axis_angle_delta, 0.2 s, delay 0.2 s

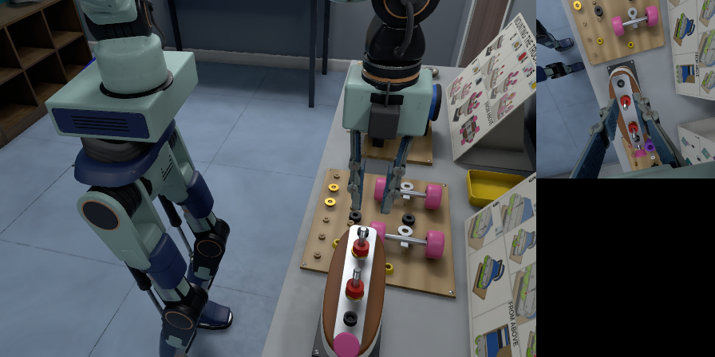R 509 -276 284, 1 0 -100, 100 -8 1, 28. Base. Camera 462 -741 684, -17 76 -63, 98 18 -4

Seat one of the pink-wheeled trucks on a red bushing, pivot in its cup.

position: 2.4 6.4 -4.2; rotation: 0.51 0.72 0.46 0.2
base: 0.0 0.0 0.0
